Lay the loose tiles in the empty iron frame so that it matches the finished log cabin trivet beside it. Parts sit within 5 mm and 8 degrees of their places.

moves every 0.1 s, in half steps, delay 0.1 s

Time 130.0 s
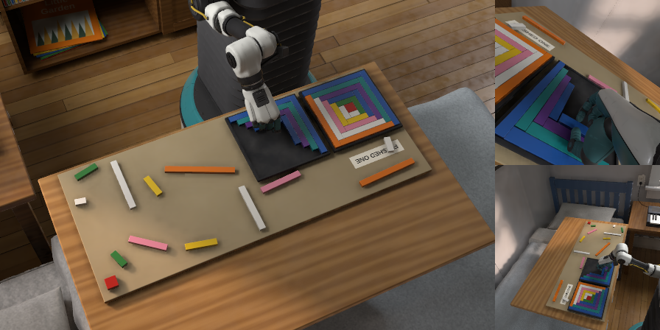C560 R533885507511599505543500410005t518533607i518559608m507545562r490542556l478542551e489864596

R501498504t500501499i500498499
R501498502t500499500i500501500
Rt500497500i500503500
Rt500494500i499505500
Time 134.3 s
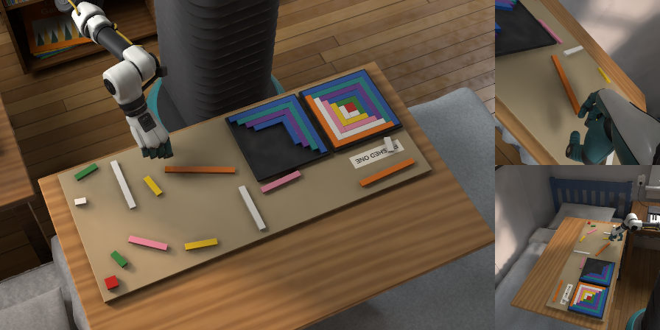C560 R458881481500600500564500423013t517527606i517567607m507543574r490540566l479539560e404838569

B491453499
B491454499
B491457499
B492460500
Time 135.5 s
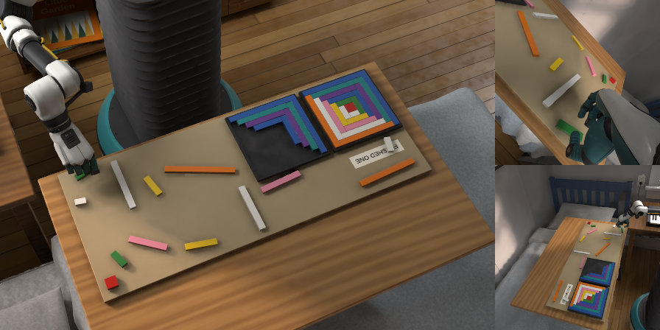C560 R416880468500600500564500423013t517527606i517567607m507543574r490540566l479539560e363838556

hold
hold
hold
R500506500
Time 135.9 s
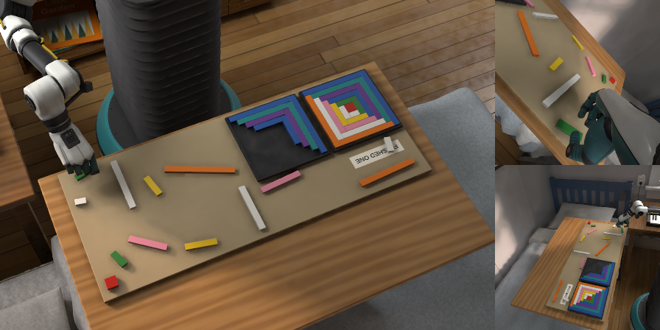C560 R417880468500600500564500423013t517527606i517567607m507543574r490540566l479539560e362838556

R502514500
R504518501
R502514500
hold
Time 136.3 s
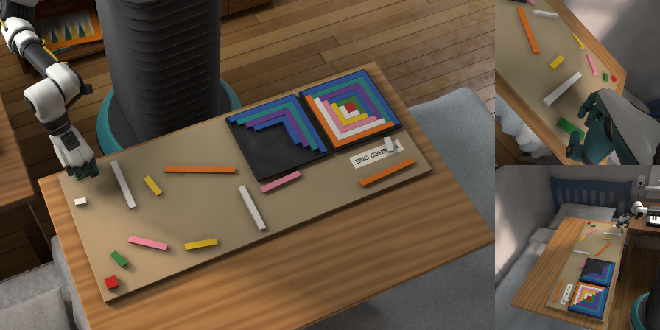C560 R416883468500600500564500423013t517527606i517567607m507543574r490540566l479539560e364840557

hold
hold
R503508503
R503516503502500500500
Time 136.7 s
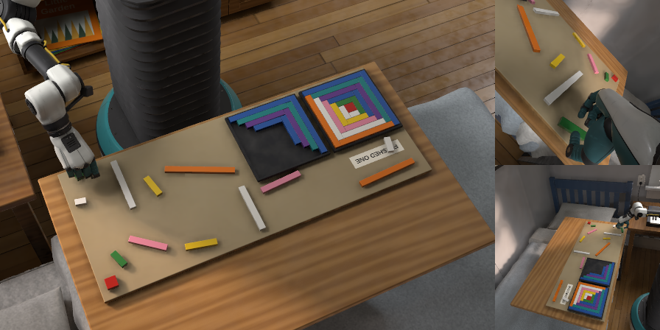C560 R416884467500600500564500423013t517527606i517567607m507543574r490540566l479539560e365841557

R503520503
R501512502
R501506502
hold
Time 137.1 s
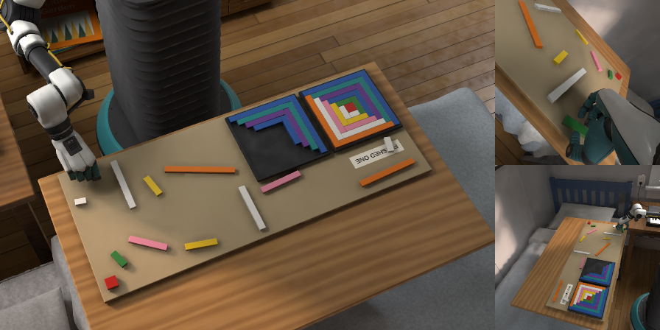C560 R417888468500600501564501423013t517527606i517567607m507543574r490540566l479539560e367843558

R502500500
R502498500
Rt500505500i500495500
hold
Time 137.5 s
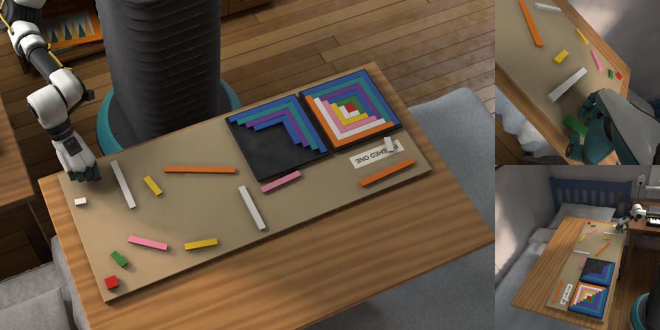C560 R417888468500600501564501423013t517527606i517566607m507543574r490540566l479539560e367843558

Ri501495500
Ri501495500
Rt501502500i501495500
Ri500495500
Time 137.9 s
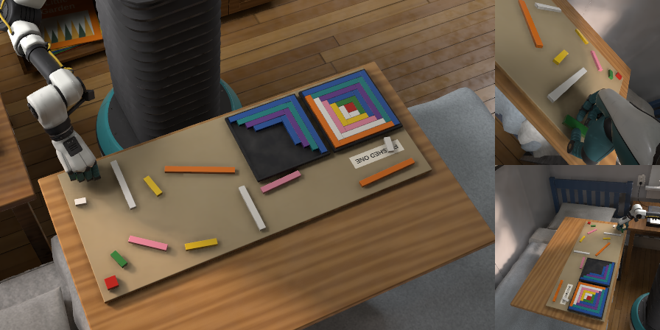C560 R417888468500600501564501423005t517532606i519560608m507543574r490540566l479539560e367843558

Rt501499499i500499499
Rt500502498i500497498m500500499r500500499l500500499
Rt500505497i501496497m500500497r500500497l500500497
Rt500506497i501495497l501500497
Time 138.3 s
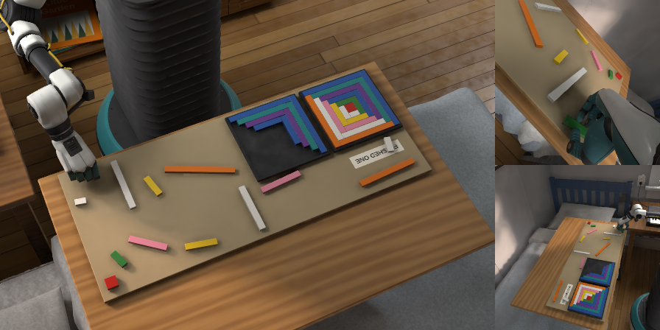C560 R417888468500600501564501423005t518531606i518559608m507543573r490540566l479539559e367843558

Rm500500497r500500497l501501497
Rm500500497r500500497l501501497
Rm500500497r500500497
Rm500500497r500500497l500500498
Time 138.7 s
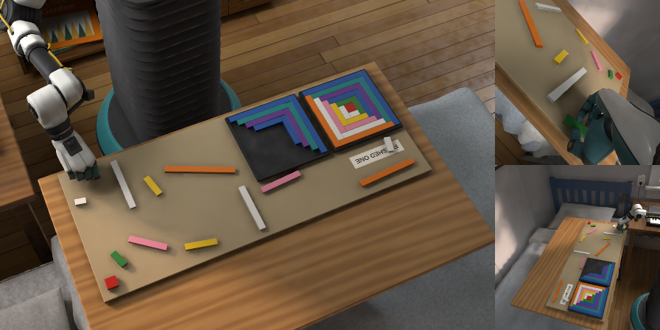C560 R417888468500600501564501423004t518532606i518559608m507543569r490540561l479540555e367843558

hold
R502496500m500500497r500501497l500500498
R504488501
R506476501m500500497l500501498
R516464504500494500500m500501498r499501499
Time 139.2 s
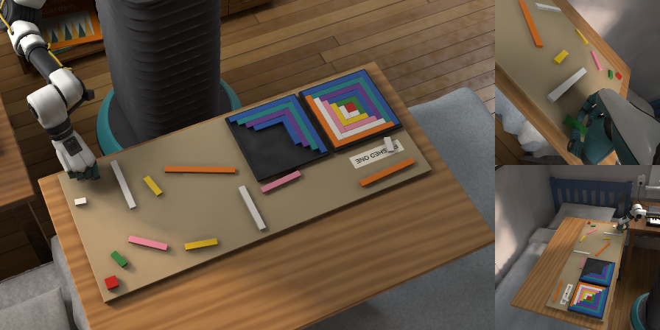C560 R417888468500600501564501423004t518532606i518560608m507543565r490541558l479540552e367843558

R530456503500486500500
R556460506500474500500
R583468507500462500500m500501499r500501499l500501500
R611476510500450500500
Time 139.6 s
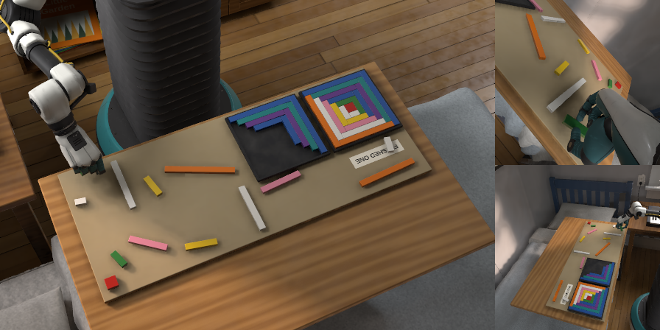C560 R422881468500600500570500429004t518532606i518560608m507544563r490541557l478541551e369843555

R628478510500442500500
R635484512500438500500
R633490513500438500500
R609496511500450500500
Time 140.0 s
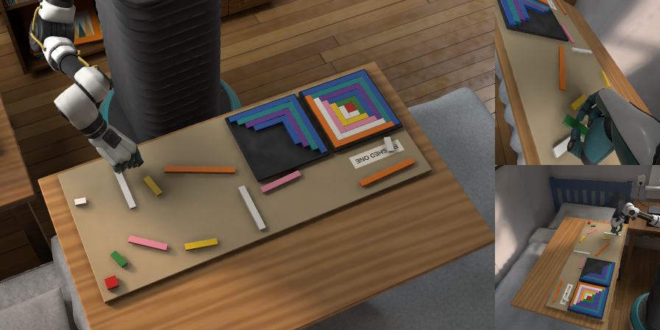C560 R445878470500600500591500458005t518532606i518560608m507545562r490542556l478542551e393851548

R578496509498464500500
R540496506498480500500
R516496504
Rt499504498i501493497r500501499
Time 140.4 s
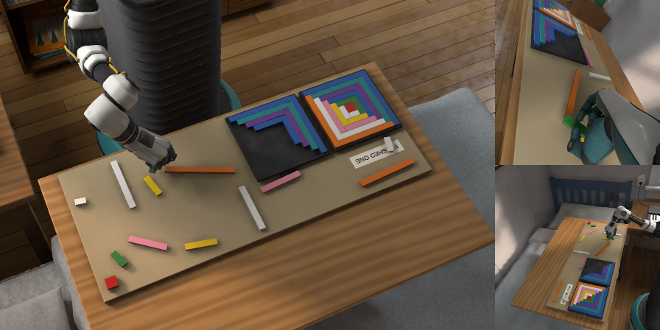C560 R461877471500600500599500484005t518533606i518560608m507545562r490542556l478542551e412852544

hold
hold
B500500503
B500500512
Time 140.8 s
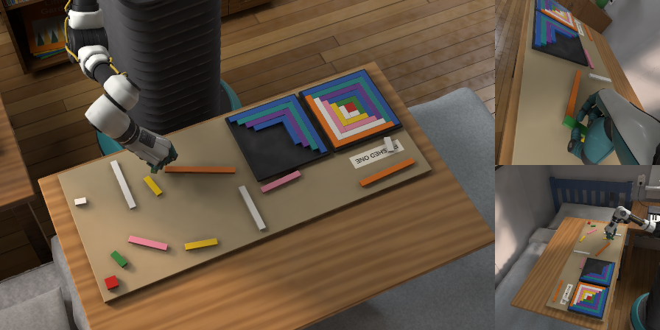C560 R462877471500600500599500484005t517532607i518559608m507545562r490543556l478542551e413852543

B500500526
B500500540
B500500553
B500501563
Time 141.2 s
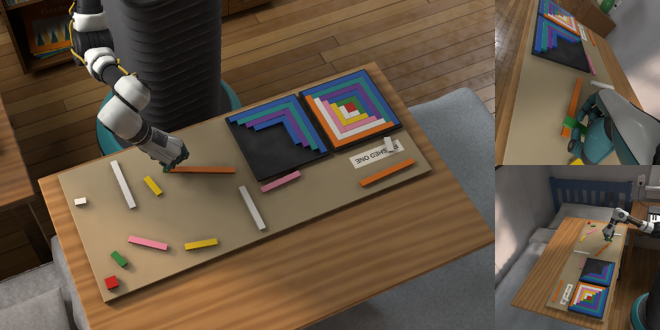C560 R471877472500600500600500491005t517532607i518559608m507545562r490543556l478542551e417852541

B500501571
B501500577
B501500580
B500501580
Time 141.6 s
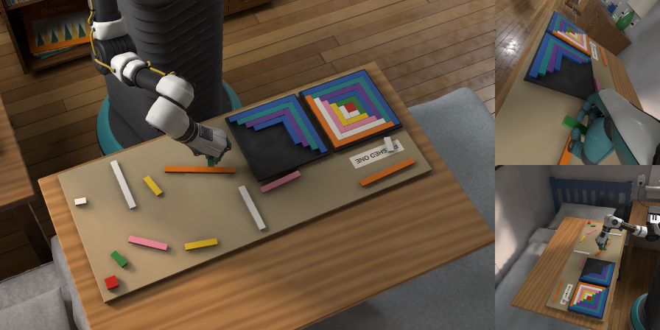C560 R499877478500600500599500510005t517532607i518559608m507545562r490543556l478542551e433852536

B500501576
B500500571
B500500563
B500500553
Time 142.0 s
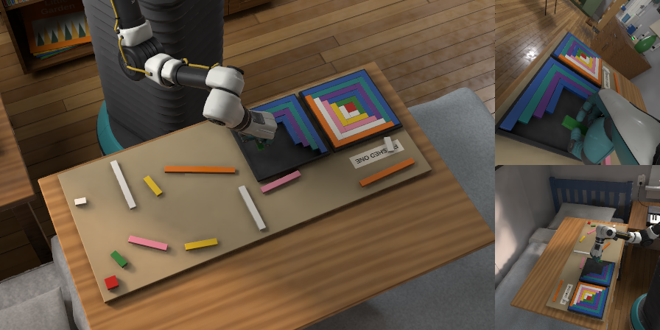C560 R528877492500600500595500532005t517532607i518559608m507545562r490543556l478542551e451852534

B500500540
B500500526
B500501512
hold
